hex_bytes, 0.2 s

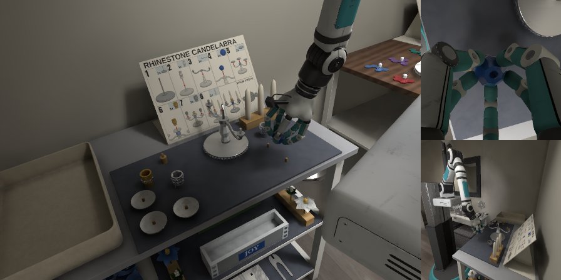R 151 494 676, -38 92 9, 49 12 86, 33, tips 0 -25 147, 23 -8 146, 14 19 147, -14 20 147, -23 -7 147. Base. Camera 1437, -6 59 81, 99 10 0

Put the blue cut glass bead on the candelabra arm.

A317CD6F982F7EB774E2C80081A7EE7DC80C7EC7E17DD7E48157DE7EC8218127E7800800800
